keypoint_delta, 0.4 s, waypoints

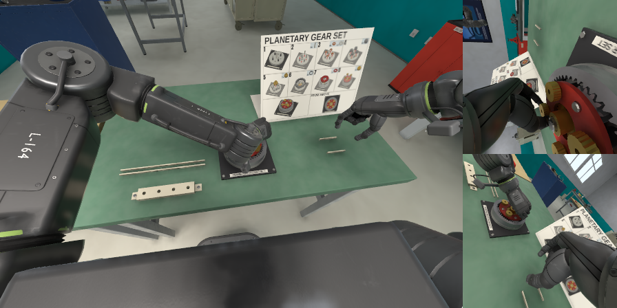R 302 301 266, 0 100 1, -67 -1 75, 25, tips 12 13 105, 12 66 106, 5 36 62, -9 33 55, -18 33 50. L 74 403 347, -24 70 67, -94 0 -34, 11, tips 13 -21 104, 13 -54 105, 6 -36 61, -8 -34 54, -18 -33 49. Base. Head -7 57. Camera 483, 0 84 54, 100 0 0

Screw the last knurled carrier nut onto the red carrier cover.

R500500500503500497497500503t500501500i500499500m500501500r500500500l500500500 L490500497529500511510500499t503468487i505529486m500500496r500500497l501500497 B500500501
